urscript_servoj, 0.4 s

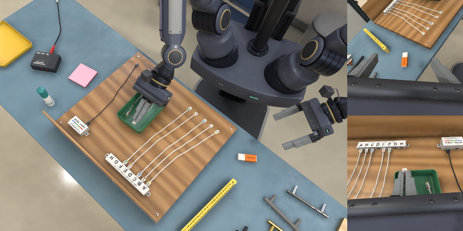R joints 10 13 9 130 51 -30 122, 498 -275 63, 77 -18 -61, -22 -97 0, 2. L joints 12 -6 1 132 54 39 42, 382 143 122, 49 -66 -57, -87 -30 -39, 110. Torso joints 440. Camera 803 -56 870, -40 -13 -91, -40 92 4
servoj([0.1721, 0.2223, 0.1653, 2.2653, 0.8854, -0.5202, 2.1311]) # right
rq_move(250) # right
servoj([0.2032, -0.0991, 0.0132, 2.3108, 0.9425, 0.6852, 0.7353]) # left
rq_move(0) # left
set_torso([0.440])

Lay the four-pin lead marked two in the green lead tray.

servoj([0.2144, 0.3258, 0.1782, 2.2870, 0.7453, -0.6091, 2.2752]) # right
rq_move(227) # right
